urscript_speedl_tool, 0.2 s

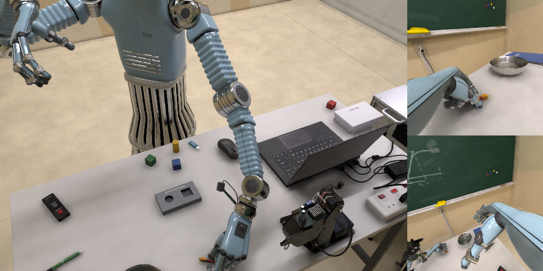R -357 421 731, 73 68 -8, -17 7 -98, 108, tips 16 23 126, 25 155 127, 7 155 127, -11 156 122, -28 156 103. L 20 924 475, -50 86 8, 14 0 99, 1, tips 17 -71 128, 16 -108 127, 6 -69 82, -10 -63 72, -21 -61 63. Camera 940, 0 68 74, 100 0 0

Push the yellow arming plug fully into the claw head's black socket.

speedl(in_tool([0.000, 0.000, 0.000, 0.00, 0.00, 0.00]), a=5) # right
rq_move(0) # right
set_thumb([0.000, 0.000, 0.000]) # right
set_index([0.000, 0.000, 0.000]) # right
set_middle([0.000, 0.000, 0.000]) # right
set_ring([0.000, 0.000, 0.000]) # right
set_little([0.000, 0.000, 0.000]) # right
speedl(in_tool([0.002, 0.001, 0.005, -0.03, 0.00, 0.06]), a=5) # left
rq_move(255) # left
set_thumb([0.002, -0.005, -0.005]) # left
set_index([0.001, 0.007, 0.000]) # left
set_middle([0.006, 0.000, 0.000]) # left
set_ring([0.000, 0.000, 0.000]) # left
set_little([0.000, 0.000, 0.000]) # left
